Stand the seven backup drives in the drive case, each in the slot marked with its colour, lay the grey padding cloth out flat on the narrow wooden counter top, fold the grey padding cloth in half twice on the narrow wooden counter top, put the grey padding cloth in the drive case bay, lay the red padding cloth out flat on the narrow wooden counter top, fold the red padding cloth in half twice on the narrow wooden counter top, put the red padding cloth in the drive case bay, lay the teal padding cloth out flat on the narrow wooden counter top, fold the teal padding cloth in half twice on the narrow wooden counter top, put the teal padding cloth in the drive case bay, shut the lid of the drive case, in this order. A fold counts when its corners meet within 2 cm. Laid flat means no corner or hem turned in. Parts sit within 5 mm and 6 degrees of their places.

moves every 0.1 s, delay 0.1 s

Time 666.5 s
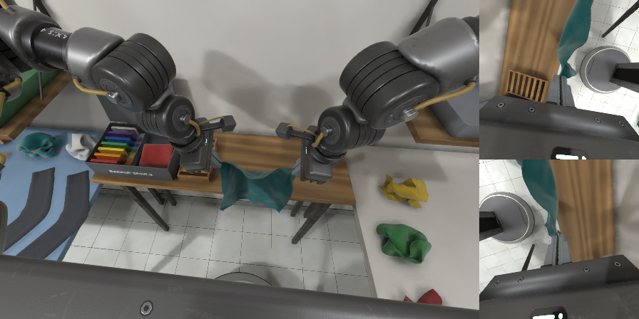C554 R537612322486596523513479597002e595506311 L487611327531593518496520402002e411532334 E506554

R501531500502500499500e488524514 L496532501502500503500
R501532500502500498500e488526514 L495532500502499503500
R500532500e488528513 L495531499502499503500
R500532500502501499500e491529512 L496532500503500503500
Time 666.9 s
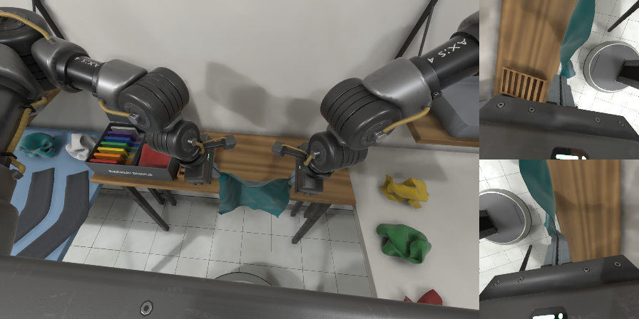C554 R537625322488596525513476596002e591516317 L485624327526594521496523403002e413541336 E506554

R501530501502501499500e497535511 L497531502503500503500
R501530503503500499500e503540509 L498530504503499502500
R501528506503500499500e502538507 L499527506503499501500
R501527507503500499500e500532505 L500526507503500500500
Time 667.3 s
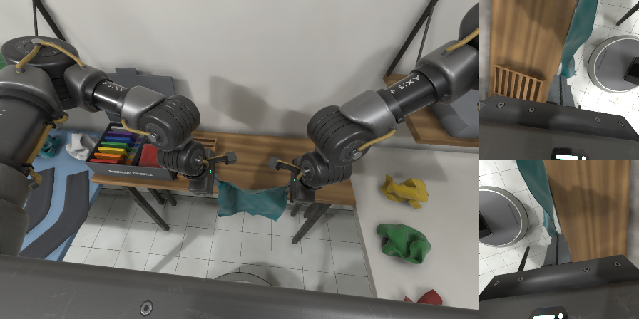C554 R537639323490595529513473595002e589534322 L484638329523594525496527404002e416555337 E506555

R500524509503501500500 L500525509503500500500
R501522512504501500500e507528500 L501523512504499499500
R502518516504500500500e512528499 L502518516504499499500
R503516520504500500500e512524497 L503515519504499500500
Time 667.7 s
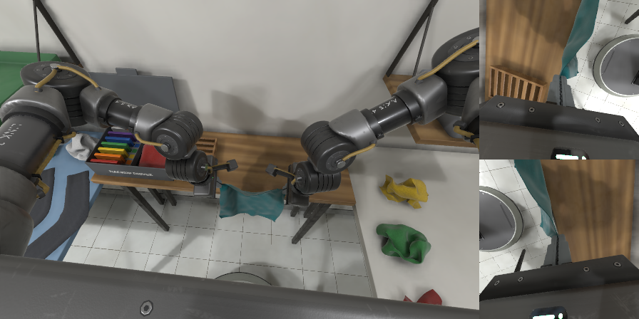C554 R538648327490594533514469594002e591543323 L485647333523593529497531405002e416563335 E506554

R503513522504501500500e508517497 L503513521504499500500
R502511523504501500500 L502511523
R501509523503500500500 L502510524503500499500
R502509524502500500500 L502509524
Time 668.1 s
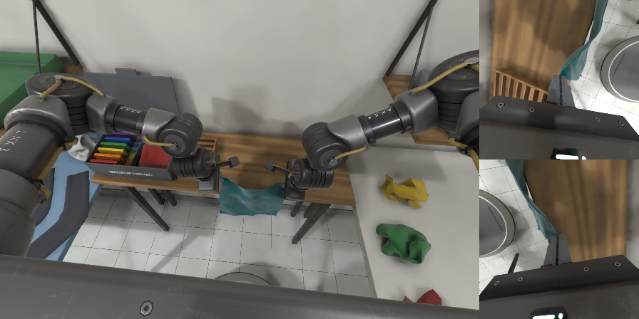C554 R539653336491592537514464592002e594551322 L486653341523592533498535406002e414567334 E506554

R503507525 L502506524
R503506524501500500500 L503505524
R503505524 L503505524e502499501
R502504524 L503505525
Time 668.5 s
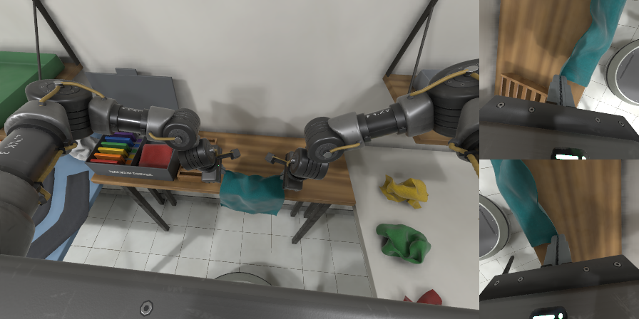C554 R540656346491592538514463592002e596554321 L487656351523591534498536407002e412570333 E506554

R502504525e498500501 L503504525
R502505525 L502505525
R503505525 L502505524
R503505524 L502505525
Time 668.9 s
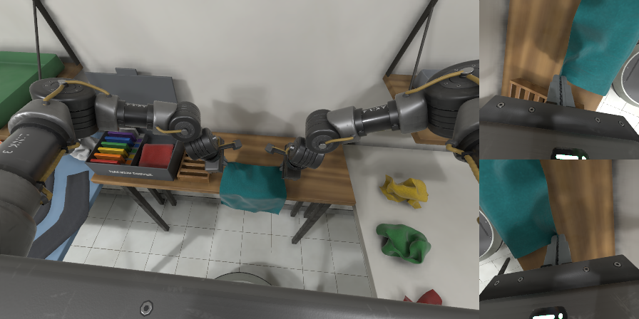C554 R541658356491592538514463592002e596555321 L488658362523591534498536407002e414570334 E506554

R502504525 L503504525
R502505525 L503505525
R503505525 L503505524501499500500
R503505524e492503502 L502505524
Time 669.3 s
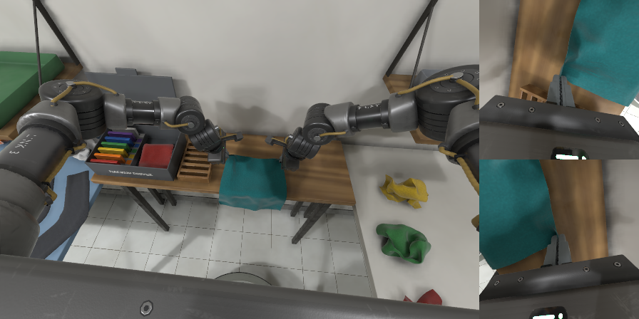C554 R542660367491592538514463592002e594557322 L489660372523591534498536407002e417571334 E506554

R502504522 L502504522
R502504519 L501504520
R502504518 L502504517
R501504516 L502504516
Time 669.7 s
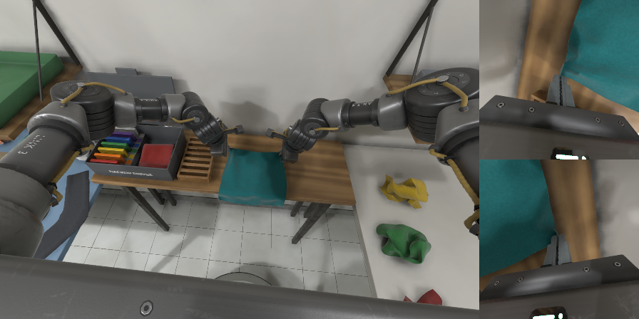C554 R543662375491592538514463592002e590559322 L490662381523591535499536407002e421572335 E506554

R501503516 L502504516
R502503516 L501504516e511499502
R502504515e496512499 L502504515
R502504515 L502503515
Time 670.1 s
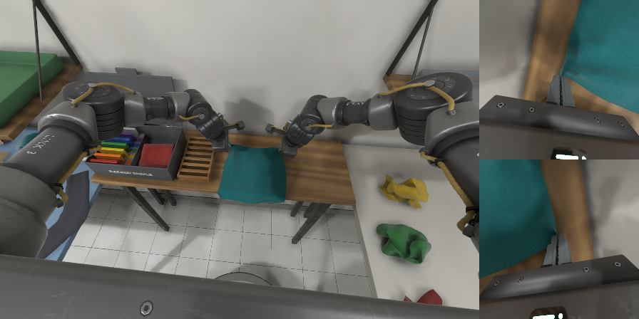C554 R543663382491592538514463592002e587561323 L490663387523591535499536407002e426572335 E506554

R502504515 L502503515
R501503515 L501503515
R501503513 L501503514
R501502511 L501503510
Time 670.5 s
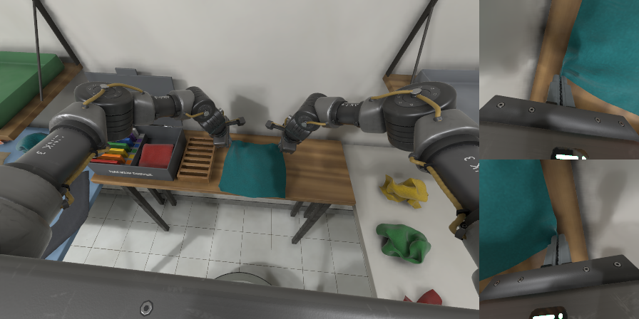C554 R544665388491592538514463592002e584565323 L491665394523591535499536407002e431573336 E506554

R501502507 L501502507
hold
R500500501
hold
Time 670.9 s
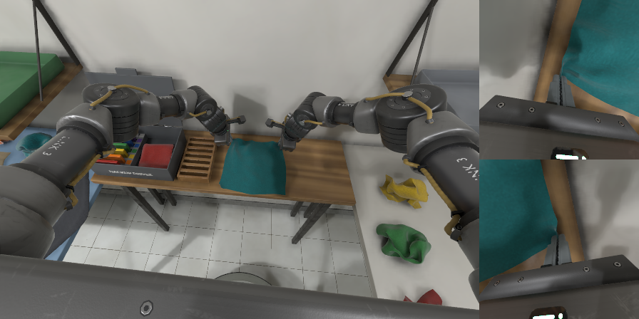C554 R544666391491592539514463592002e581567323 L491666396523591535499536407002e434574335 E506554

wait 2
L499500501
R500500500 L498500501
R501500501 L496500502
R501500502 L495500502
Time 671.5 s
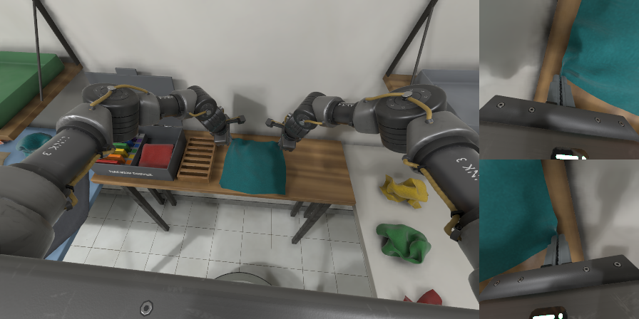C554 R544666391491592539514463592002e581567323 L491666396523591535499536407002e434574335 E506554

R501500502 L495500503
R501500502 L496500503
L497499502
R501499501 L498499501
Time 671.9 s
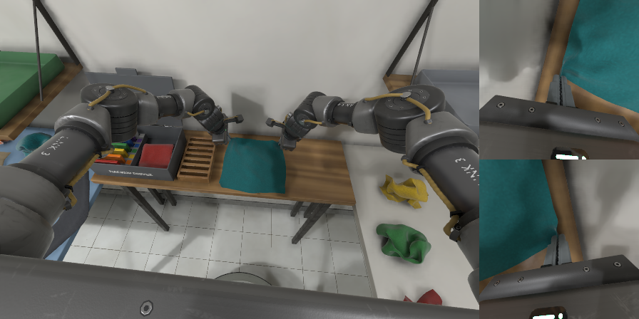C554 R545666392491592538514463592002e581567323 L489666398523591535499536407002e433574335 E506554

hold
L499500500
R501500500
hold
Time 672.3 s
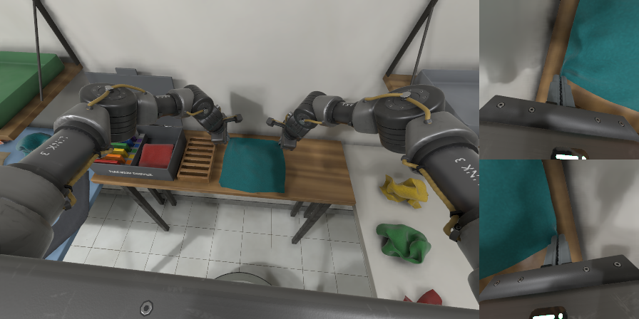C554 R545666392491592539514463592002e581567323 L488666398523591535499536407002e432574335 E506554

hold
hold
R500500500500500500510 L500500500500500500510
R499500500500500500507 L500499500500500500507
hold
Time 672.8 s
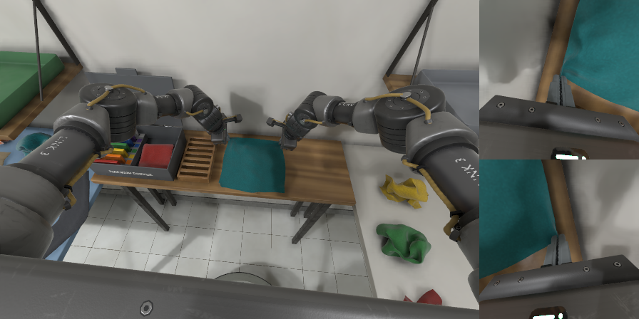C554 R545666392491592539514463592004e581567323 L488666398523591535499536407006e432574335 E506554

hold
L500500500
hold
hold
hold
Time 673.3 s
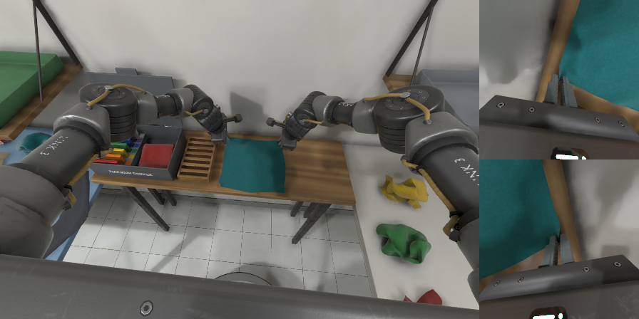C554 R545666392491592539514463592007e581567323 L488666398523591535499536407008e432574335 E506554

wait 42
R500499500500500500507 L500500500500500500506
L500499500
R501498500500500500513 L500499500500500500512
R501498500 L500498500
R501497499 L500496500
R501493499 L500493499
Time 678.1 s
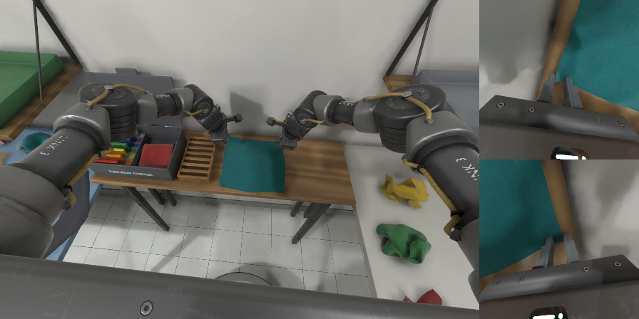C554 R545665392491592538514463592020e581567323 L488665398523591535499536407020e432573336 E506554

R501488499 L498488499
R502484498 L498484498
R503481495500500499503 L497481495500500500504
R503480490499500499500 L498480491499501501500
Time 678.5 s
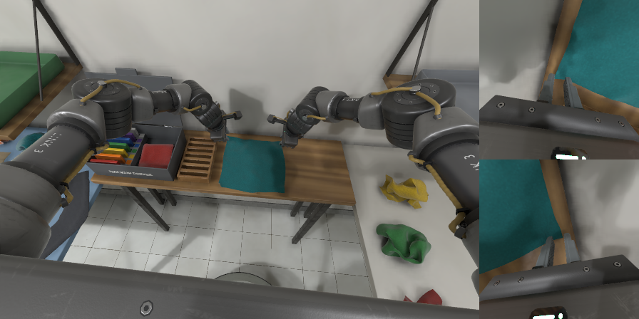C554 R546661392491592539514463592020e583564323 L488661398523591535499536407020e430571336 E506554

R501480484497500499504 L498480485498501503506
R501481478495500498500 L498481478496501505500
R500483474494499497500e507478500 L499483473495501506500e499482503
R500484472494499497500e506479500 L499484472495501506500e501483503
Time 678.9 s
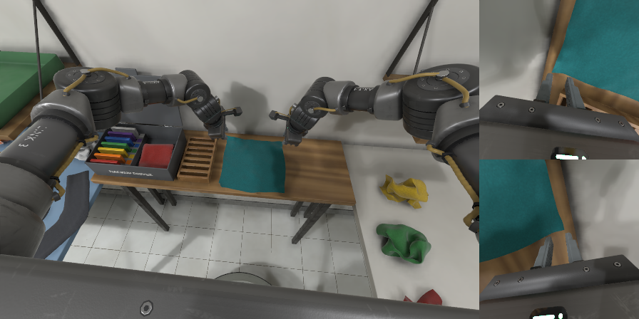C554 R546653386493593535514466593025e588556323 L487653392520592533496534406026e426565337 E506554

R500487475495499497500e505483500 L499487475496500505500e501486502
R500490482496500498500 L499490482497500504500
R500495489 L499495489
R500498495 L500498496498500501500
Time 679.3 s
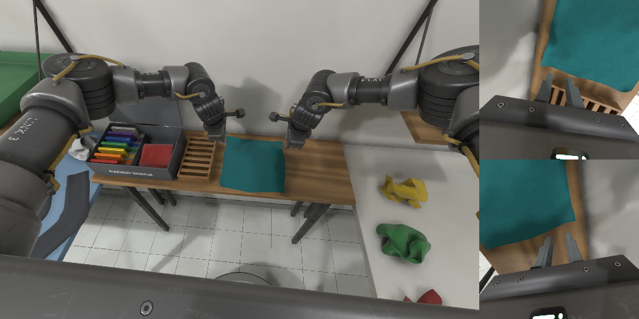C554 R546648376496595529511471595025e590550323 L487647382514595528494529404026e426559338 E506554

R500500499
hold
L500500499
R500500498 L500500498500500500495
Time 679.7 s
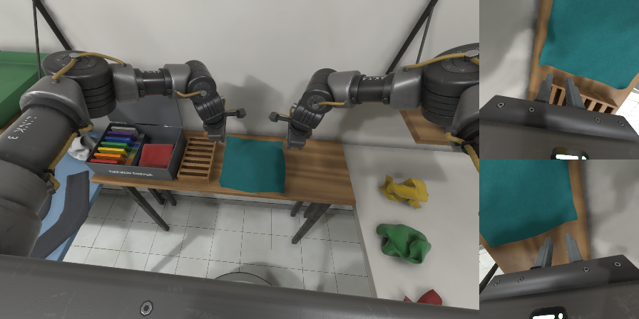C554 R546647375496596528512472595025e591549323 L487647381513596526494527404026e426559338 E506554

R499501493499500499500 L500501493499497500500
R498502487497500499500 L500503486497494501492
R496503480496500499500 L501505477494489501500
R496504474495500498500 L501507470493486501494
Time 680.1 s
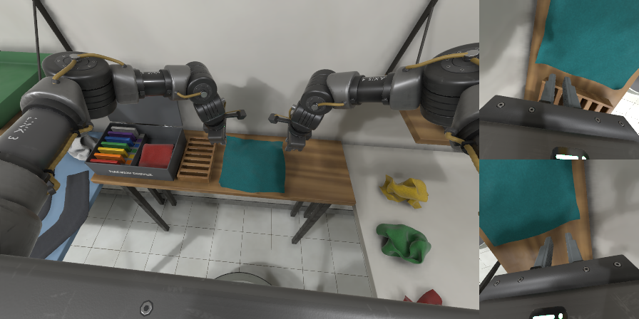C554 R546648372497596527511474596025e591549323 L486648378511596525497525403016e427559338 E506554

R496504470494500498500 L501507466492484502500
R496504469494499498500 L501508465492484502500e508506500
R496504470494499498500e497498501 L501508467492484502500e510498501
R496505471494500498500e495498501 L500509468492484502497e510498501
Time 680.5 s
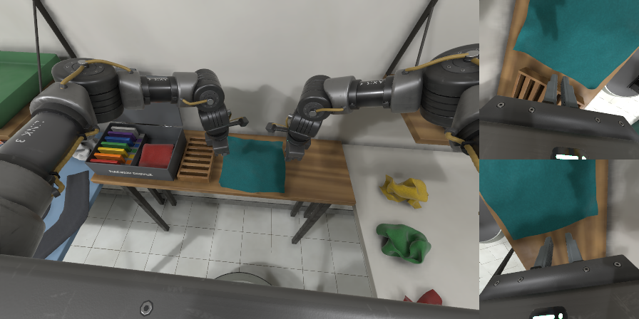C554 R544649361499598520510481598025e591549323 L487650365505598517518515403009e429562338 E506554

R495505473494500498500 L500511471492485501500e507504500
R495507474494500499500 L500516474493485501495e506509499
R494508475494500500500 L500518479494486500500e506511499
R495508477495500501500 L501518481495487500500
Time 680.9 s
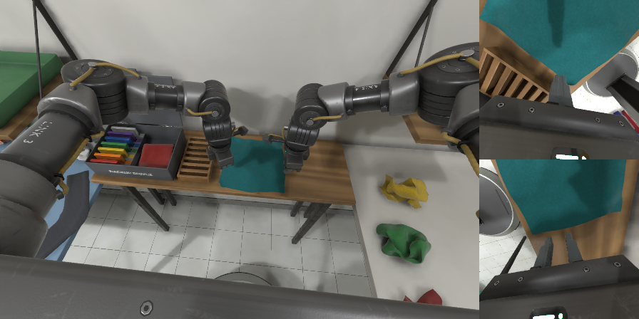C554 R542651350501599512510488599025e589549323 L487655354501600507539506408000e432563338 E506555

R496508480496500501500 L501518483495489500500
R496506483496500500500 L501517486496491500500
R497505487 L500515491498494500500
R497504492 L499512496
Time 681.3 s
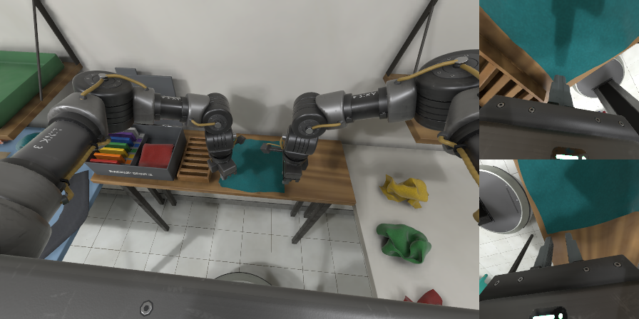C554 R541654341501600505510495599025e589552323 L487662347500600500553500415000e433569337 E506554

R499503496 L497508497
L496505496
L494503496
L493502496
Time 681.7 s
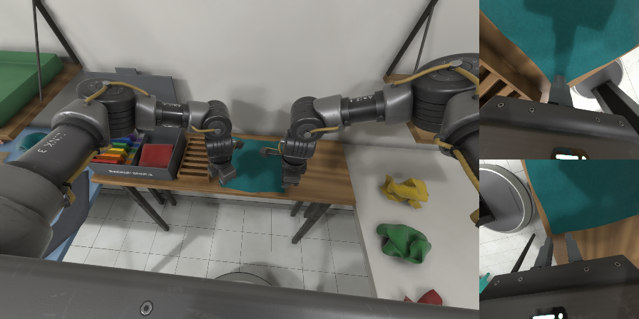C554 R540656339501600505510495599025e589553323 L486666345500600500555500416000e432572336 E506554

R500500500 L493501496
L493501496
L494501496
L495502496
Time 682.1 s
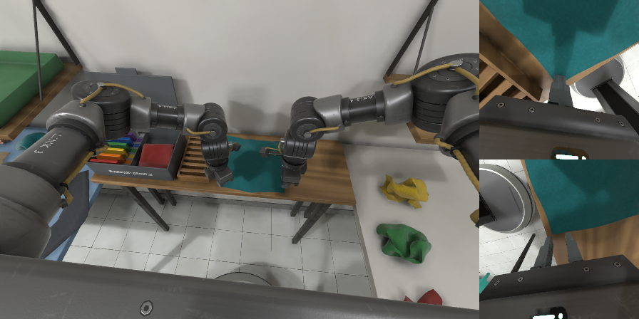C554 R540656339501600504510495599025e589553323 L484667343500600500555500416000e430572336 E506554

L497502497
L497502498
hold
hold
